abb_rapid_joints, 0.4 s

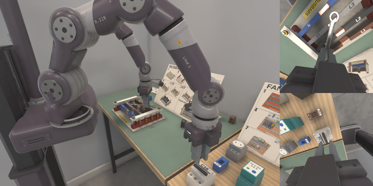R joints 31 26 34 88 1 32 59, 407 -392 987, 1 1 -100, -100 1 -1, 21. L joints -17 30 35 89 -1 26 157, 436 78 953, 1 1 -100, 66 75 1, 13. Torso joints 808. Base. Camera 116 -666 1361, 33 87 -38, 93 -38 -6
T_ROB_R: MoveAbsJ [30.6,26.4,33.6,88.0,0.9,31.7,59.3], vmax, fine, tool0;
T_ROB_R: g_MoveTo 20.8;
T_ROB_L: MoveAbsJ [-16.6,29.9,35.1,88.7,-1.1,25.7,156.6], vmax, fine, tool0;
T_ROB_L: g_MoveTo 13.4;
Set_torso [808.2];
Set_base [0.0,0.0,0.0];

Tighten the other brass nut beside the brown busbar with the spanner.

T_ROB_R: MoveAbsJ [30.7,26.4,33.6,87.9,1.0,31.7,59.3], vmax, fine, tool0;
T_ROB_L: MoveAbsJ [-16.5,31.3,34.8,87.5,0.4,26.2,155.5], vmax, fine, tool0;
T_ROB_L: g_MoveTo 0.0;
Set_base [-0.1,0.1,0.0];
